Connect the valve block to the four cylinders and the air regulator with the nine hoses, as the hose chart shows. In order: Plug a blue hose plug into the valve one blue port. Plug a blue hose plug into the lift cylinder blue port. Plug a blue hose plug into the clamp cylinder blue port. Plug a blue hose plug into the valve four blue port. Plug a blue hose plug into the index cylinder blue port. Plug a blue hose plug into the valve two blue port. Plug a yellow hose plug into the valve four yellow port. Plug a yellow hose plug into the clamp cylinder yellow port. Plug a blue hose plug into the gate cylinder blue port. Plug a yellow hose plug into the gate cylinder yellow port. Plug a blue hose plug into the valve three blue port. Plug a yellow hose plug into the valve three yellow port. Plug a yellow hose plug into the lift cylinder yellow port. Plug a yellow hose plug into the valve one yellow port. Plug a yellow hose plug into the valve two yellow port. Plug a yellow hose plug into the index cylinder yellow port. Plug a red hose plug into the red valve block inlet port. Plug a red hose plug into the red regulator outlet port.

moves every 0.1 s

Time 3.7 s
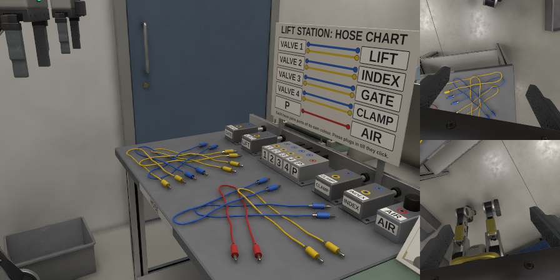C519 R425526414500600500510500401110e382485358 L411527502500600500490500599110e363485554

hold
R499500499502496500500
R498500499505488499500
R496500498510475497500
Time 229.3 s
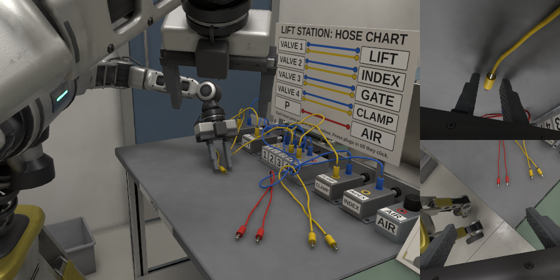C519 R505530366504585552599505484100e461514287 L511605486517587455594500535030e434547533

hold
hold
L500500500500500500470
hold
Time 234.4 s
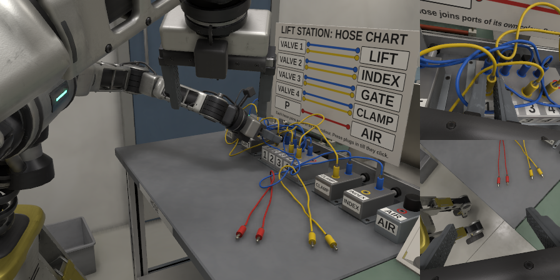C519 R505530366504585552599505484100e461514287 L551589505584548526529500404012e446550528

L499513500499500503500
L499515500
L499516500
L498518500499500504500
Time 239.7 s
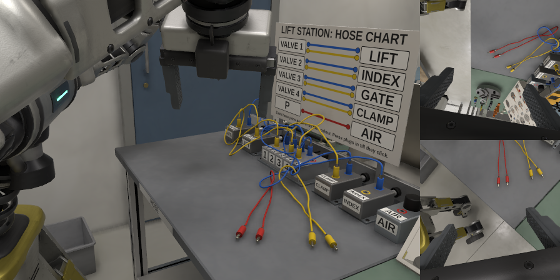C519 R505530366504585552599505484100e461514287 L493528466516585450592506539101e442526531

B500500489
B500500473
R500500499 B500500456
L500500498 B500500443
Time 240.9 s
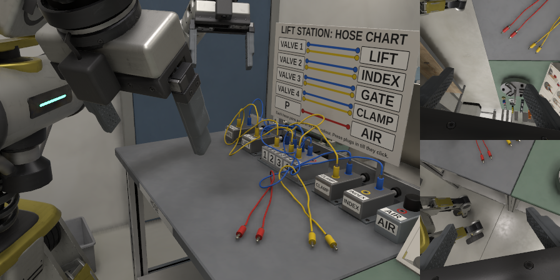C519 R488530338520585548589505454100e422514277 L508528437500585447599506509101e480526514

hold
hold
L506502496500501500460
L514505491501503499460
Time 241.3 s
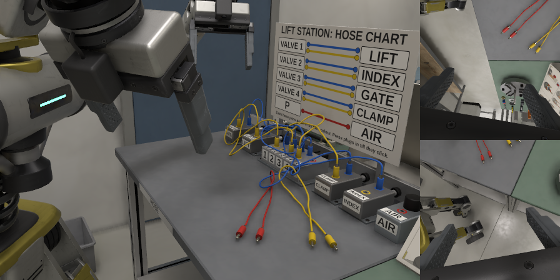C519 R488530339520585548589505454100e422514277 L509528437500585447600505508086e480526514

L528513482501505499460
L541521474501508499470
L549531469501509498500
L551538467502510497500
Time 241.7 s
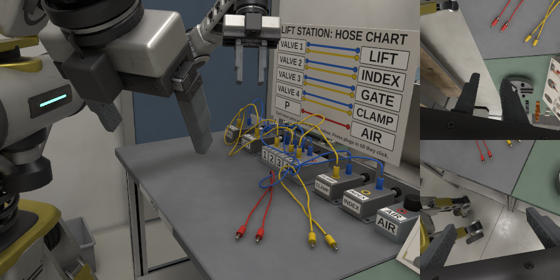C519 R489530339520585548589505454100e422514277 L524536427495586449600504498031e491529503

L551542466502510497500e527509461
L551544467501510498500e524508459
L548544470501509498500
L541544474501507498500
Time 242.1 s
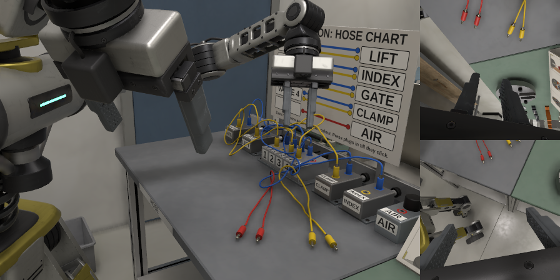C519 R489530339520585548589505454100e422513277 L545554413490587452598502483031e502533485

L527544482500504498500
L513544492500502498500
L505543498
L501543500
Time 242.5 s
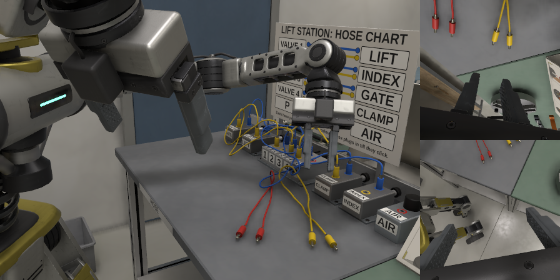C519 R488530339520585548589505454100e422514277 L553573408489588453598500478031e504541478

L500542500
L501540500e497517502
L500533500e498512501
L500526500e498509501
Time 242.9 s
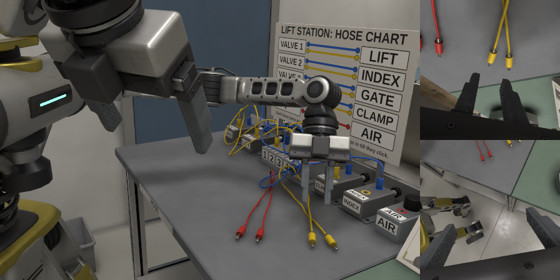C519 R489530339520585548589505454100e422513277 L553590408489588453598500478031e503548479

L500516501
L500508500
hold
hold
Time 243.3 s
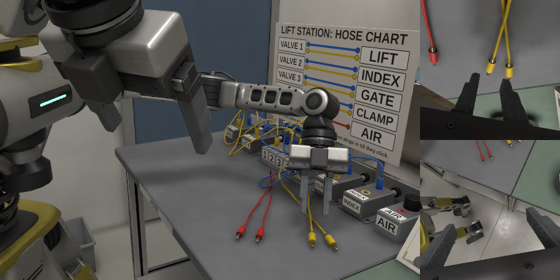C519 R488530339520585548589505454100e422514277 L553594408490588453598500478031e502550479

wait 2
L500501498
L500502497
L499504497499501500500
L499505498
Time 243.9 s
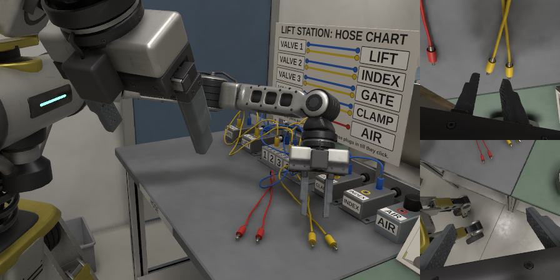C519 R488530339520585548589505454100e422514277 L553595407489587452598500478031e503550479

L500506498
L500505498
L499505498
L499505498
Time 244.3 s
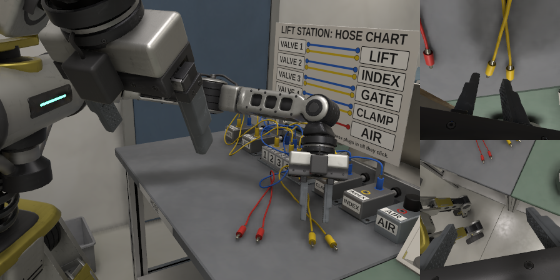C519 R488530339520585548589505454100e422514277 L552598406489587452597500478031e502551478

L500506498
L500506498
L500506498
L500506499
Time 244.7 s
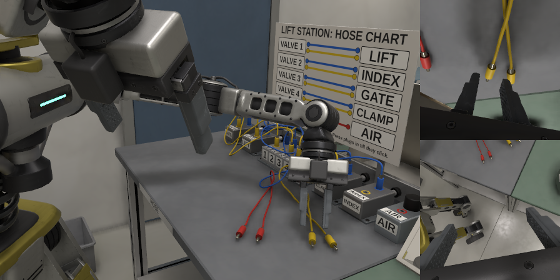C519 R488530339520585548589505454100e422514277 L552600405489587452597500478031e502553477

L499506499
L499505499
L500505498
L500506499
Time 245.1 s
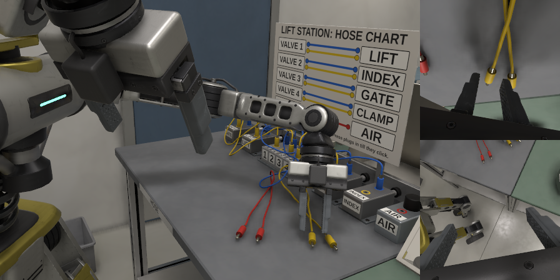C519 R488530339520585548589505454100e422514277 L552602405489587452597500477031e502554477

L500506499
L500506500
L500508500500500501500
L501501500500500500500
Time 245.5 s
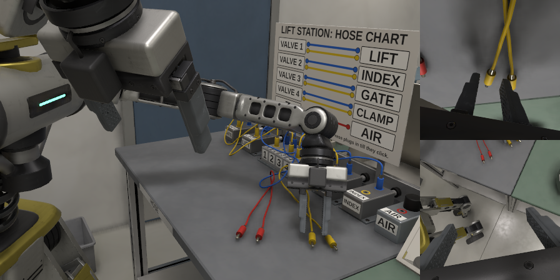C519 R488530339520585548589505454100e422513277 L552603405490587451597499477030e502554477

L500501500501500501500
hold
hold
hold
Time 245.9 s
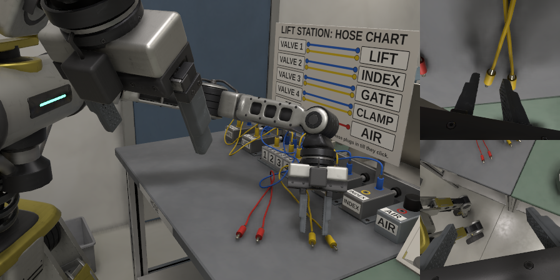C519 R488530339520585548589505454100e422514277 L552603405489587452597500477030e502554477

hold
L500500500
L500499500
L500496500
L500491500
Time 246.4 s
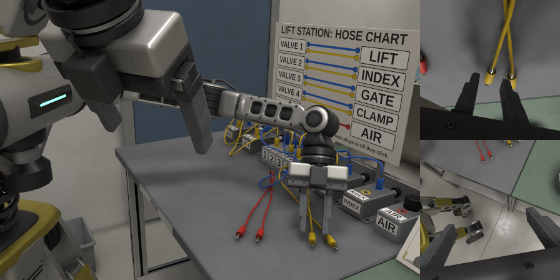C519 R489530339520585548589505454100e422514277 L552602405489587452597500477031e502554477

L500485501
L500482502
L501481505
L502483508
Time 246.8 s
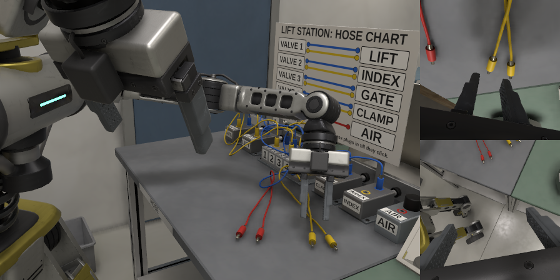C519 R488530339520585548589505454100e422514277 L552595406489587452597500478031e503551478

L502488508
L501495507
L501499504
hold
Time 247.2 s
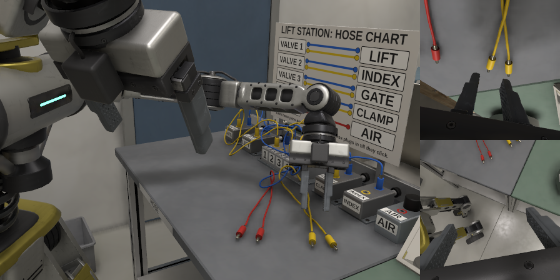C519 R488530339520585548589505454100e422514277 L553592409489587452597500477031e502550479

hold
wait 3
L499502500
L499503500
L500504500
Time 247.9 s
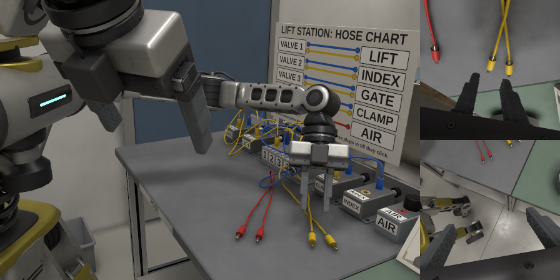C519 R488530339520585548589505454100e422514277 L553593408489587452597500477031e502550479

L500504500500499500500
L500504499
L500503500
hold
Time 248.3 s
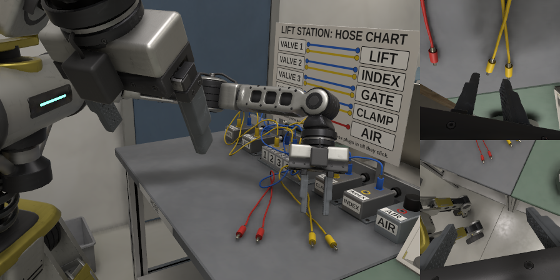C519 R488530339520585548589505454100e422514277 L553594408489587452598500478031e502551479

hold
hold
L500500498
L499502497
L499508495
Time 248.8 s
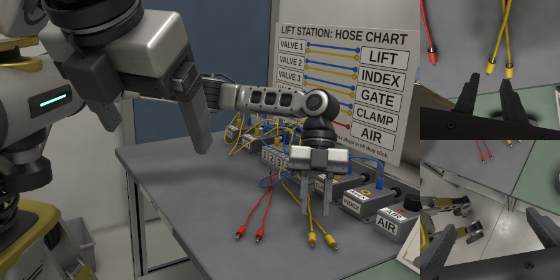C519 R488530339520585548589505454100e422514277 L553595408489587452598500478031e502551479

L498515493
L498520493
L498521494500501500500
L500517496
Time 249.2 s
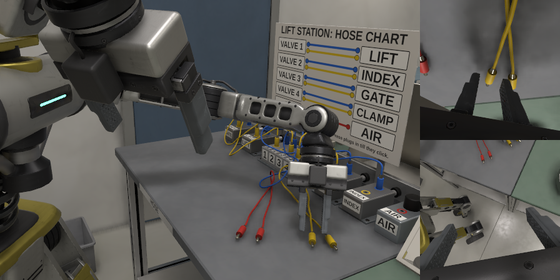C519 R488530339520585548589505454100e422514277 L552603405489587452597500477030e502555477

L500512498
L500508500
L500507500501500501470
L501504500
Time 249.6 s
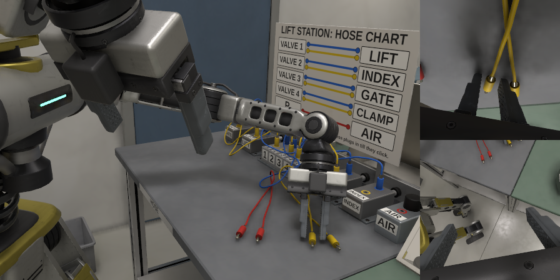C519 R489530339520585548589505454100e422514277 L552606405488587452597501477013e502556476

L499500500500500500500
L500499500
Le501496501
hold
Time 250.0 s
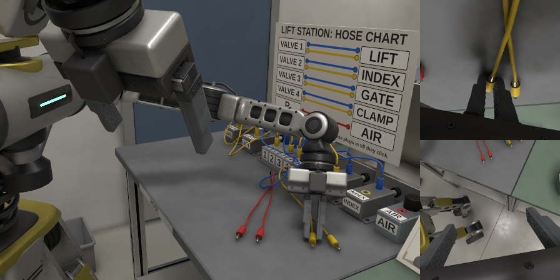C519 R489530339520585548589505454100e422514277 L552606404489587452597500477012e502556476

hold
hold
L500495500
L500488500
L500476500
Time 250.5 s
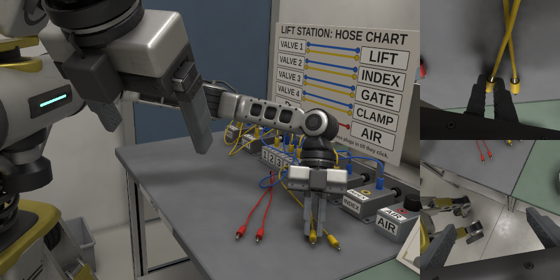C519 R489530339520585548589505454100e422514277 L552603404489587452597500477012e502554476

L500466501500500499500
L501460504502502495500
L501459510504505489500
L501459525507508481500
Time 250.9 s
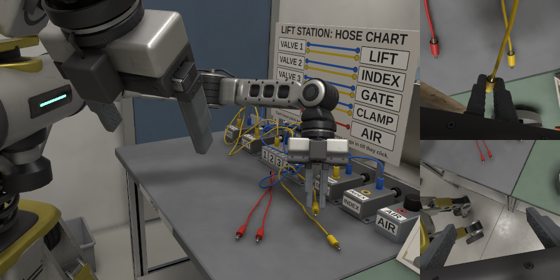C519 R489530339520585548589505454100e422514277 L552587406495589455596493474012e503547480

L501461541511511475500e487475539
L500468556515514471500e480477546
L500476565518515470500e471483551
L500487570521515471500e465491550
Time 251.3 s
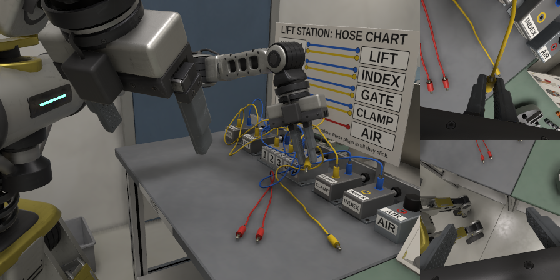C519 R488530339520585548589505454100e422514277 L553573429526592472580463452012e494538499

L499494570523515472500e461495546
L499498570526514474500e458496542
L499497570528513475500
L498496570530512477500
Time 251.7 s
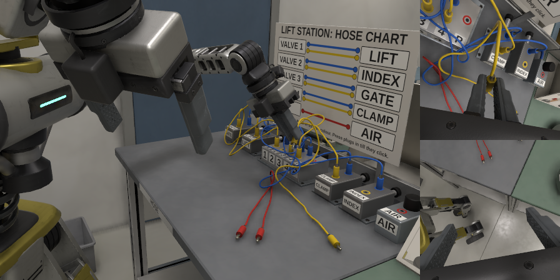C519 R488530339520585548589505454100e422514277 L552571459558581496550460423012e476537518

L497497570531510479500
L497499568531508481500
L497502562529506484500
L498509547522504489500
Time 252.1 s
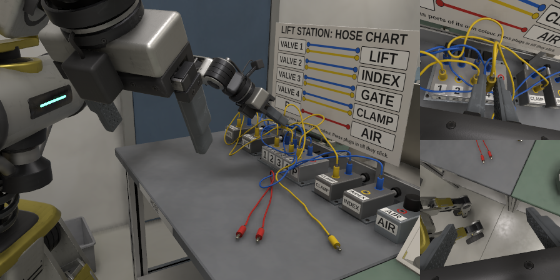C519 R488530339520585548589505454100e422514277 L551571488579558519531488406012e456537528

L499517530515502493500
L499522515508500496500
L500523506
L503522502
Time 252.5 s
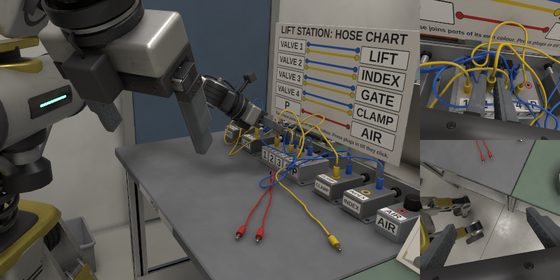C519 R488530339520585548589505454100e422514277 L550579496583549525529500404012e452537529

L505520502
L508512502
L509505503
L508501502
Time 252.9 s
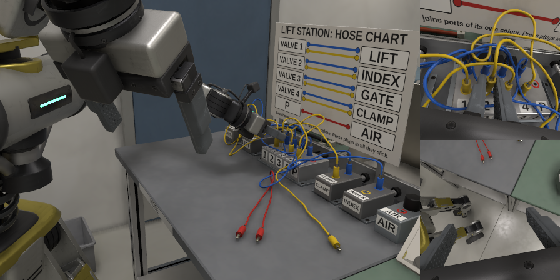C519 R488530339520585548589505454100e422514277 L554585497583549525529500404012e455538528

L506500502
L504499501
hold
hold
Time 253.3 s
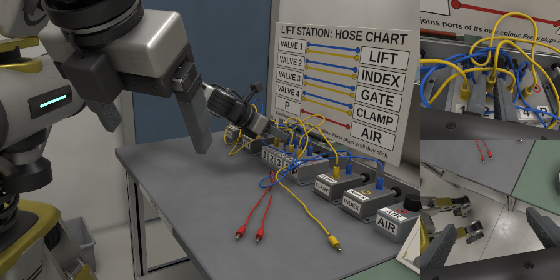C519 R488530339520585548589505454100e422514277 L555585498583549525529499404012e456539528

hold
L500495500e500494500
L500490500
L500486500
